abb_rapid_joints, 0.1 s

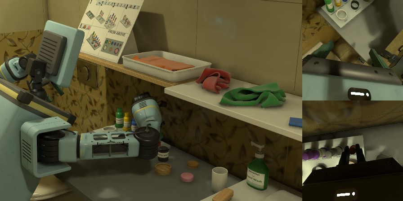R joints 122 34 -76 94 67 -86 53, 647 -161 64, 43 4 -90, 10 -100 0, 20. L joints 95 83 -15 140 119 -82 8, 354 257 206, 35 -51 -79, -82 -58 0, 110. Torso joints 266. Base. Camera -514 -1551 832, 60 74 -31, 78 -63 0
T_ROB_R: MoveAbsJ [121.8,34.0,-76.2,94.2,67.1,-86.2,52.6], vmax, fine, tool0;
T_ROB_R: g_MoveTo 19.7;
T_ROB_L: MoveAbsJ [94.7,83.4,-15.3,139.6,119.1,-81.7,7.5], vmax, fine, tool0;
T_ROB_L: g_MoveTo 110.0;
Set_torso [266.4];
Set_base [0.0,0.0,0.0];

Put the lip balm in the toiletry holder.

T_ROB_R: MoveAbsJ [121.7,34.0,-76.2,94.0,67.3,-86.1,52.5], vmax, fine, tool0;
T_ROB_R: g_MoveTo 33.6;
T_ROB_L: MoveAbsJ [94.6,83.5,-15.3,139.6,119.2,-81.7,7.5], vmax, fine, tool0;
Set_base [-0.1,0.0,0.0];
